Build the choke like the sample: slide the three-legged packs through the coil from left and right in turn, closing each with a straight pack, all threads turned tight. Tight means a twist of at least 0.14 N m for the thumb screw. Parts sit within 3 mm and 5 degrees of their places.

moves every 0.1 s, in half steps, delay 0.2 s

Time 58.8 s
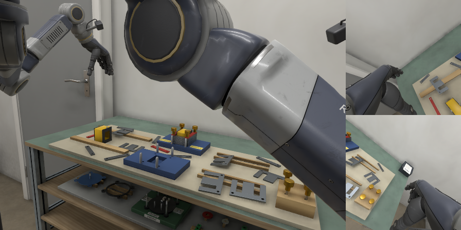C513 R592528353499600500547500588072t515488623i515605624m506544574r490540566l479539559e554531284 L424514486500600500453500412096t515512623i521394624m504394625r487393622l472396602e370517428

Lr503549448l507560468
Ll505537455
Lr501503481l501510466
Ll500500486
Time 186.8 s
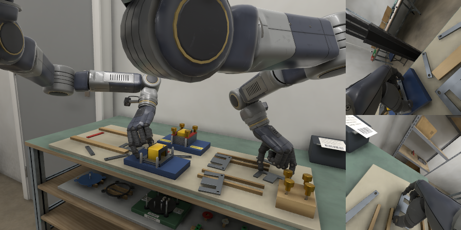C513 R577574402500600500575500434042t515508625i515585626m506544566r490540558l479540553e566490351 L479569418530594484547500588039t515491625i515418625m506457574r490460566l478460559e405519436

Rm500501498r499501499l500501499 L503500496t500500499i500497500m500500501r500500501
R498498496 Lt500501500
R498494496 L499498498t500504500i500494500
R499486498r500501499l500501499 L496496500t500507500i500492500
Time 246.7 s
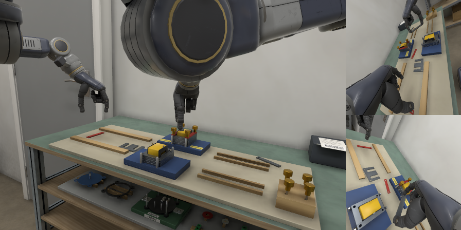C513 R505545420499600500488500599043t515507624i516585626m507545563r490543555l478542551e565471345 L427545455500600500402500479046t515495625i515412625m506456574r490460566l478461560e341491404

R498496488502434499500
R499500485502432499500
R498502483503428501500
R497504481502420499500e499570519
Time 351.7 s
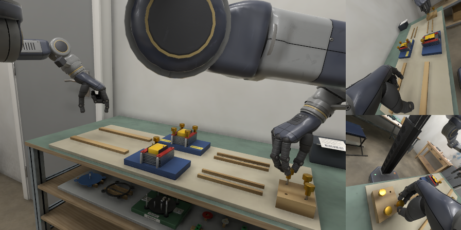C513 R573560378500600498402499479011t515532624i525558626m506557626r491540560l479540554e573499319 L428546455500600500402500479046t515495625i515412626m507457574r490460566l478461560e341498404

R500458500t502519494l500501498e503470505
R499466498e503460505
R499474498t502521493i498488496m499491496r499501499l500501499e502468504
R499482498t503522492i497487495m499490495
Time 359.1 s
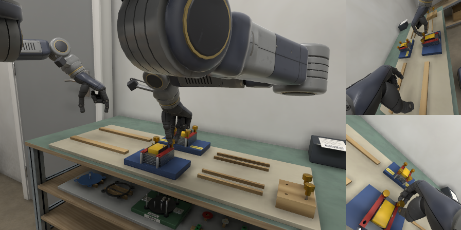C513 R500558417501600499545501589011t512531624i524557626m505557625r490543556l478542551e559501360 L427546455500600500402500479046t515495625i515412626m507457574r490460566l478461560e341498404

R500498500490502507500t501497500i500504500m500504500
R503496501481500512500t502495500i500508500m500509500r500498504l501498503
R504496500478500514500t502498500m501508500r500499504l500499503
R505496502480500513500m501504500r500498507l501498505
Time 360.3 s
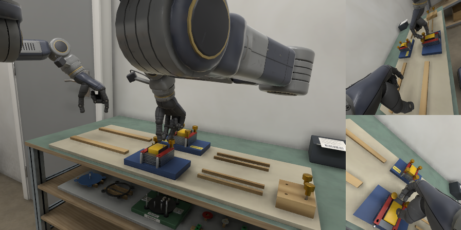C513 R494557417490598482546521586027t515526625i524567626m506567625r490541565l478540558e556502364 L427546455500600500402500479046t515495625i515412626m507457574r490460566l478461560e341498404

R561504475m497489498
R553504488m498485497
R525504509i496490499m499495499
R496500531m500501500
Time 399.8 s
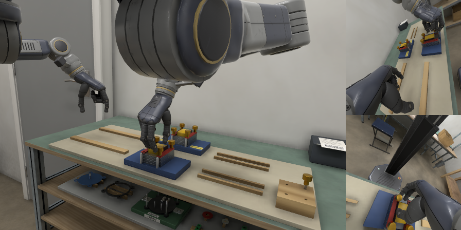C513 R490557406513598515433520428029t515526624i524572626m506567625r490540566l479539559e552481369 L427546455500600500402500479046t515495625i515412626m507457574r490460566l478461560e341499404

R526498450
R540498456i500501501m500502501
R544498477e527494465
R537500501e513494482
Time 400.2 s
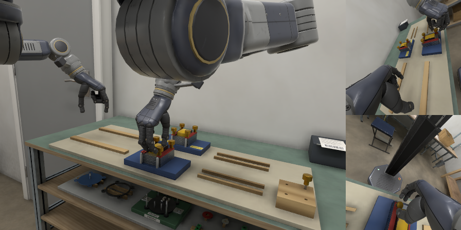C513 R492557399513598515433520429026t515526624i524566625m506567625r490540566l479539559e554480366 L427545455500600500402500479046t515495625i515412626m507457574r490460566l478461560e341499404

R518500522
R498500535
R476500540
R457500543e465504541
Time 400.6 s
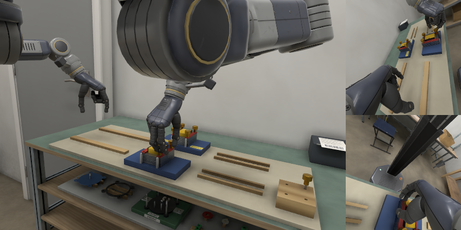C513 R498557400513598515433520428028t515526624i524567626m507569626r490540566l479539559e558480362 L427546455500600500402500479046t515495625i515412626m507457574r490460566l478461560e341499404

R449502536m496490498
R458502522m498488497
R477502508i498491498m500497499
Rm501501500
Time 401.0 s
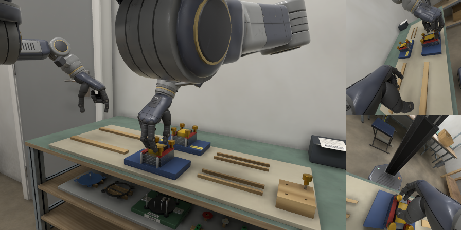C513 R490557406513598515433520428029t515526624i524572626m506568625r490540566l479539559e552481369 L427546455500600500402500479046t515495625i515412626m507457574r490460566l478461560e341499404

Ri500499500
Ri500501500
hold
Ri500501500
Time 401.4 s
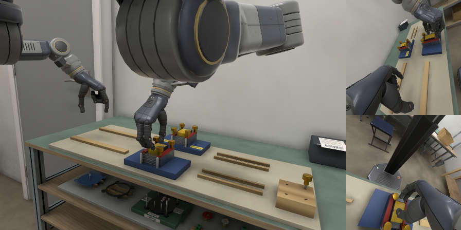C513 R488557406513598515433520429026t515526624i523566625m507567625r490540566l479539559e550481371 L427545455500600500402500479046t515495625i515412626m507457574r490460566l478461560e341499404

R498500501
hold
hold
R502498478
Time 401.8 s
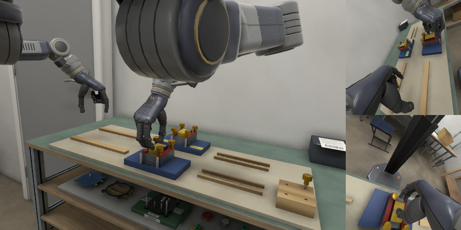C513 R488558407513598515433520429027t515526624i524567625m507567625r490540566l479539559e550481371 L427546455500600500402500479046t515495625i515412626m507457574r490460566l478461560e341499404

R505498461
R521500455e527490470
R538500457e531490464
R545500474e529494464
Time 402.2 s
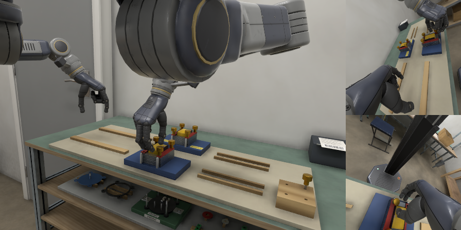C513 R489557402513598515433520429027t515526624i524567625m507567625r490540566l479539559e552481369 L427546455500600500402500479046t515495625i515412626m507457574r490460566l478461560e341499404

R540500495
R522498516
R502498533
R480500540
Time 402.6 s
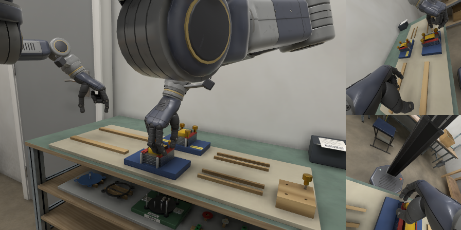C513 R498558398513598515433520429027t515526624i524567625m507567625r490540566l479539559e558479361 L427546455500600500402500479046t515495625i515412626m507457574r490460566l478461560e341499404

R462500543e467508540
R450502538m497491499e464502539
R455502522m497488498
R476502492i498491499m499496500
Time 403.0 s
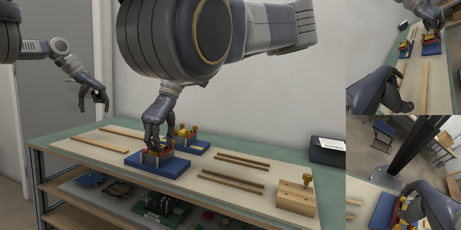C513 R493557404513598514434519428033t515526624i526574626m507572626r490540566l479539559e554481367 L428545454500600500402500479046t515495625i515412626m507457574r490460566l478461560e341499404

R497500463m500501500
R521498450i500499500
R539498454i500501500e533486460
R542498473
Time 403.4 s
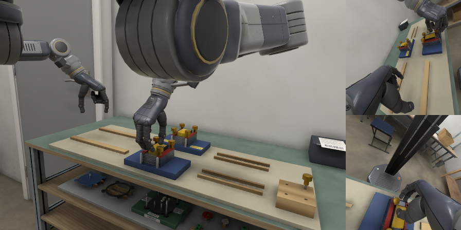C513 R489558402513598515433520428026t515526624i524566625m506567625r490540566l479539559e552481369 L427546456500600499402500479046t515495625i515412626m507457574r490460566l478461560e341499404

R538500496
R523500517
R504500534
R480498540
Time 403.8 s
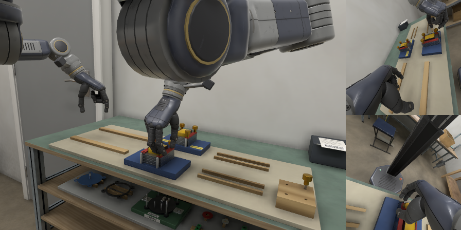C513 R498558398513598515433520429027t515526624i524567625m506568625r490540566l479539559e558479362 L427546455500600500402500479046t515495625i515412626m507457574r490460566l478461560e341499404

R460498544m499496500e465502541
R452502537m497489499
R455504522m498487498
R473502492i498491499m499497499
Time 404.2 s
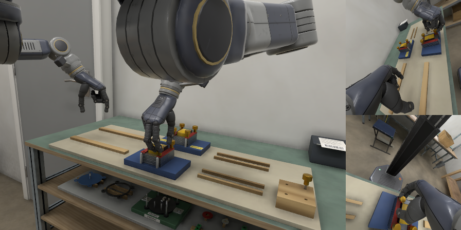C513 R493557404513598514434519428032t515526624i526574626m507572626r490540566l479539559e553481367 L428545454500600500402500479046t515495625i515412626m507457574r490460566l478461560e341499404

R497498463m500501500
R522498452i500499500e527490470
R539498454i500501500e531490464
R544500472i500501500m500501500e527492465
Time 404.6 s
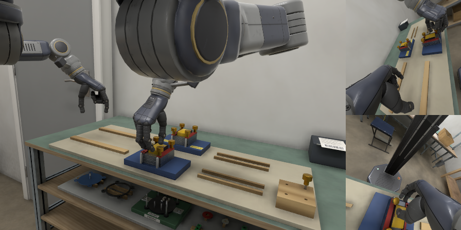C513 R489558402513598515433520428026t515526624i524566625m506566625r490540566l479539559e552481369 L427546456500600499402500479046t515495625i515412626m507457574r490460566l478461560e341499404

R538500496
R521500518
R503498532
R479498538
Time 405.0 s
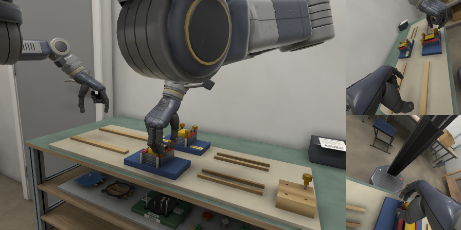C513 R498558398513598515433520429026t515526624i524567625m506567625r490540566l479539559e558479362 L427546455500600500402500479046t515495625i515412626m507457574r490460566l478461560e341499404

R460500544e463506545
R452502537m497490498
R457502521m498488497
R474502493i497491499m500497499
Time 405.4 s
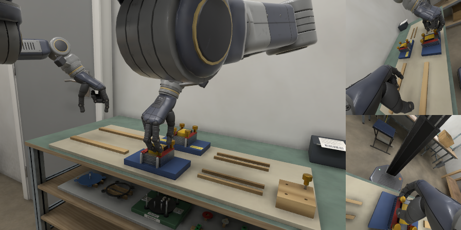C513 R493557404513598514434519428032t515526624i526574626m507572626r490540566l479539559e553481367 L428545454500600500402500479046t515495625i515412626m507457574r490460566l478461560e341499404

R495500464m500501500
R521498450i500499500e525488471
R539498454m500501501e533486460
R544498472i501501500
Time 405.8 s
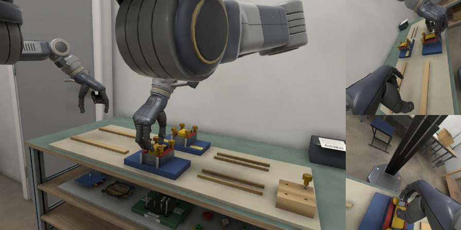C513 R489558402513598515433520428026t515526624i523566625m506567625r490540566l479539559e552481369 L427546456500600499402500479046t515495625i515412626m507457574r490460566l478461560e341499404

R538500496
R523500517
R503500532
R479498538e473504535
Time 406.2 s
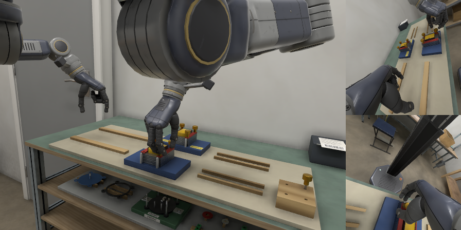C513 R498558398513598515433520429026t515526624i524567625m506567625r490540566l479539559e558480362 L427545455500600500402500479046t515495625i515412626m507457574r490460566l478461560e341499404

R461498546e463506545
R453502539m498491498e466506538
R456504519m498488497e474504527
R474504493i497491499m500497499e494496506
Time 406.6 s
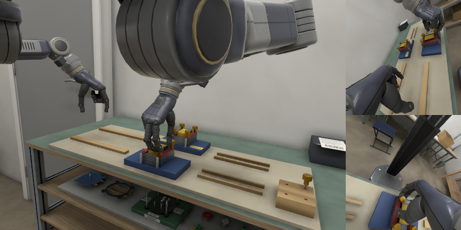C513 R493557404513598514434519428032t515526624i527574626m507572627r490540566l479539559e553481367 L428545454500600500402500479046t515495625i515412626m507457574r490460566l478461560e341499404

R495500464
R521496450i499499500m500502500
R539496454i500501500
R542498473e529494464
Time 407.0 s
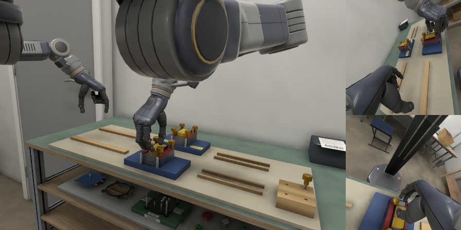C513 R489558402513598515433520428025t515526624i524566625m506566625r490540566l479539559e552480369 L427546456500600499402500479046t515495625i515412626m507457574r490460566l478461560e341499404

R538500496e517496477
R523500517e500502500
R503500532e487506518
R480500540e475510534
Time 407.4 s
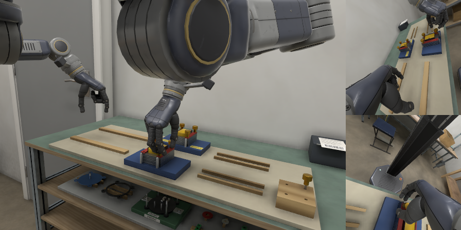C513 R498557398513598515433520429027t515526624i524567625m506568625r490540566l479539559e558479362 L427546455500600500402500479046t515495625i515412626m507457574r490460566l478461560e341499404

R461500546m499497500e464510544
R450504538m498491499e466506538
R454504520m498487498
R470502495i497491499m499495499
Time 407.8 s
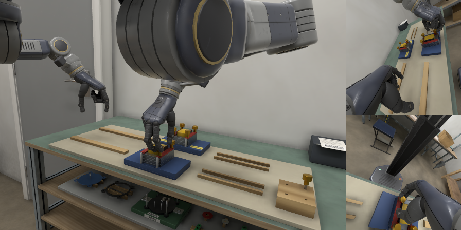C513 R493557404513598514434519427032t515526624i526573626m507574626r490540566l479539559e553481367 L428545454500600500402500479046t515495625i515412626m507457574r490460566l478461560e341499404

R490498469m499500500
R502496470i500499500m500502500
R503498485i500501500
hold
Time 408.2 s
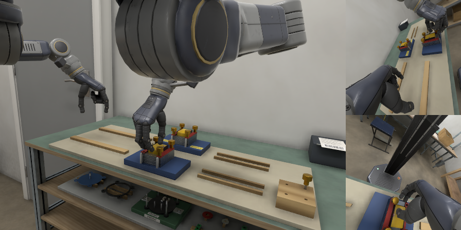C513 R488558403513598515433520428025t515526624i523566625m506566625r490540566l479539559e551481370 L427546456500600499402500479046t515495625i515412626m507457574r490460566l478461560e341499404

hold
R519500481
R539500463e531490464
R546498471
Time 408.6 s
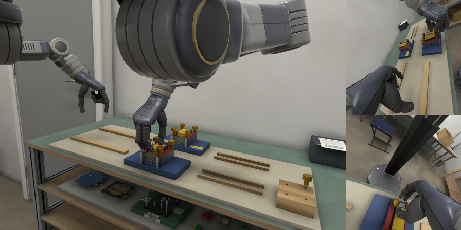C513 R489558402513598515433520429026t515526624i524567625m506567625r490540566l479539559e552481369 L427546455500600500402500479046t515495625i515412626m507457574r490460566l478461560e341499404

R541498492
R522500516
R503500535
R480498540e471502536
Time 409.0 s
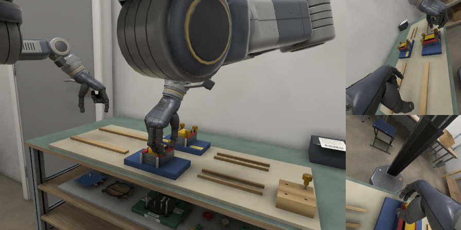C513 R498557398513598515433520429026t515526624i524567625m506567625r490540566l479539559e558480361 L428545455500600500402500479046t515495625i515412626m507457574r490460566l478461560e341499404

R461500546m499497500
R445502541m497494500
R445504525m495487498
R472500494m498489498
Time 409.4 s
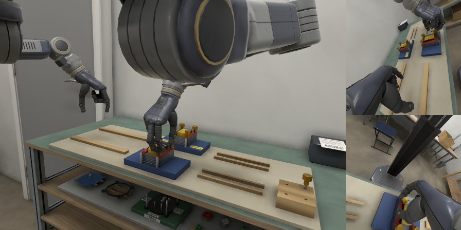C513 R495557403514598514434519427032t515526624i525568625m509578627r490540566l479539559e554481367 L428545454500600500402500479046t515495625i515412626m507457574r490460566l478461560e342499404

R511500460i498495499m499499499e523490474
R519498463i500499500m500502500e521488475
R510498481
hold
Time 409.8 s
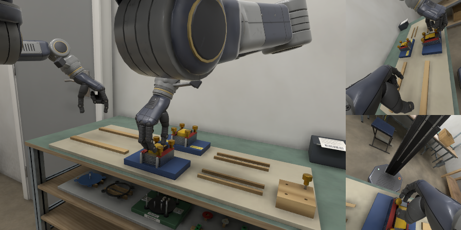C513 R491558402514598515433520428025t515526624i523567625m506565625r490540566l479539559e553481368 L427546456500600499402500479046t515495625i515412626m507457574r490460566l478461560e341499404

hold
hold
hold
R504502498492500506500t500503500i500498500m500499500
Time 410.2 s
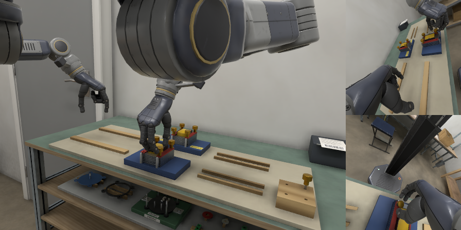C513 R491558401513598515433520429026t515526624i524567626m506567625r490540566l479539559e554480366 L427546455500600500402500479046t515495625i515412626m507457574r490460566l478461560e341499404

R504504500483500516500t500507499i500496499m500497499r500500498l500500499
R504506503481500519500t500502500i500498500m500499500r500501500l500499500
R504506503482496517500t500499500i500501500r500500501
R500504500489476508500t500497501m500501501r500500501l500500501e479520525
